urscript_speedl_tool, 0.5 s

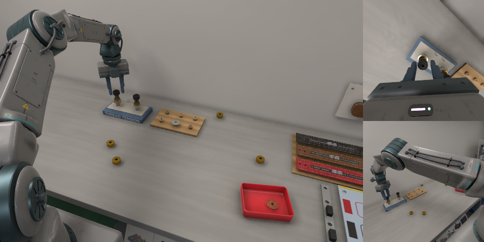R -248 519 921, 1 100 -1, 94 -1 35, 36. Base. Camera 1435, 2 58 81, 100 -3 0

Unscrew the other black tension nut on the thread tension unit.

speedl(in_tool([0.000, 0.000, 0.000, 0.00, 0.00, -0.20]), a=5)
rq_move(212)
set_base([0.000, 0.000, 0.000])
